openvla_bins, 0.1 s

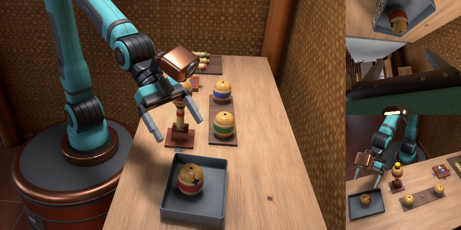R 16 28 724, 50 84 -21, 79 -35 51, 110. Camera 616, 0 -83 -56

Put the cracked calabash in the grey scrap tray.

done
